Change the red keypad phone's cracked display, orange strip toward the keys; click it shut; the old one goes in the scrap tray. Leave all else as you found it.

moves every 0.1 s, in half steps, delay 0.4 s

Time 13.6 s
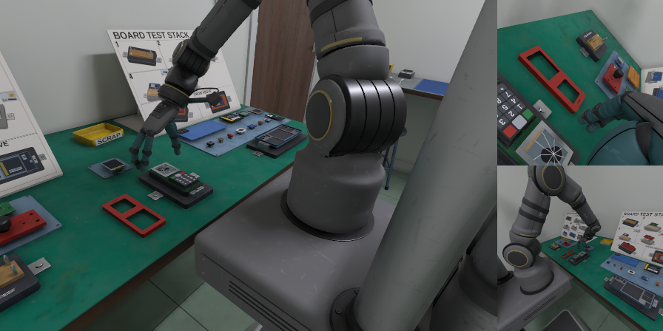C528 R460570381500600500441500419080t512493604i518586605m504586605e523471375

Rt500499500i498501499m499488499
R500500500t501498500i497502499m500467488
Rt501497499i496503498m501455470
Rm502464460
Ri498504498
Rt500499500
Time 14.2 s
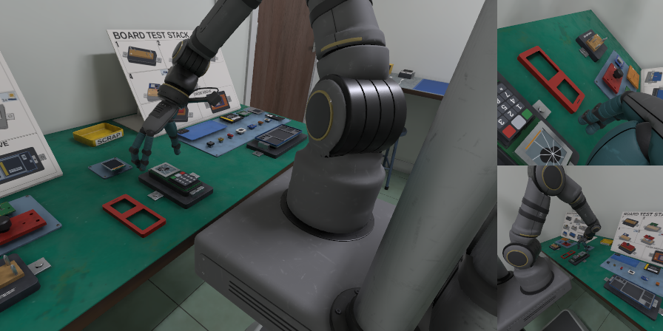C528 R460569381500600500441500419078t512492604i517585605m503579605e523471375

Rm500499494
hold
hold
hold
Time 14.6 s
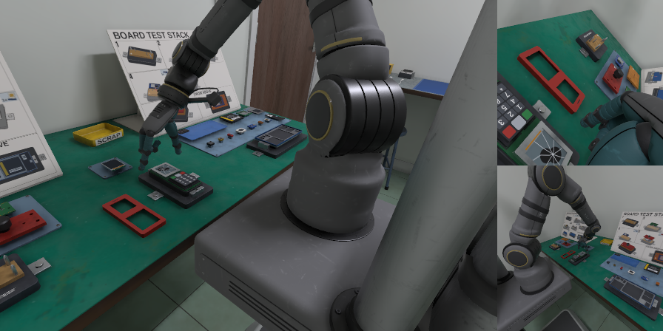C528 R460570381500600500441500419059t513490603i514585605m505537566e523471375

R500504502t500505501i500495499
R500508502t500509500i500489492
R500518502t500512496i500488491
R500526500t500513489i500489487
R502530500t500512487i500493491
R502528500t500510490i500497495
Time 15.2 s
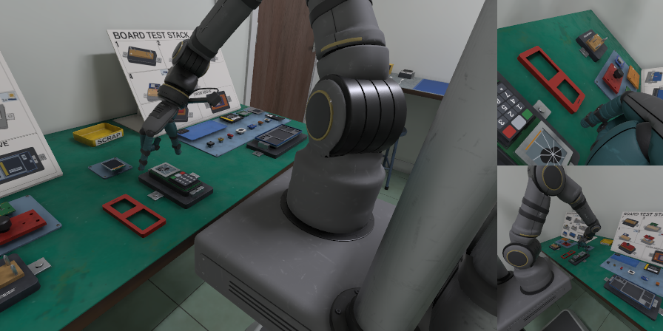C528 R460570381500600500441500419056t513492604i513583605m505537562e523471375

R500524502t500504495i500498498
R500518502t500503498
R500512502
hold
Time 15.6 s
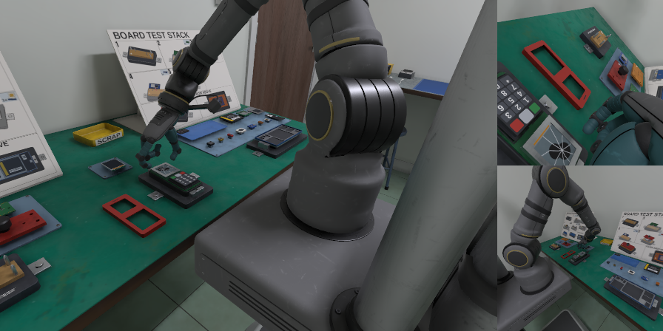C528 R460574381500600500441500419032t513508594i513568592m505537562e523473377

hold
hold
Rt500503500i500497500
Rt501508500i501492501
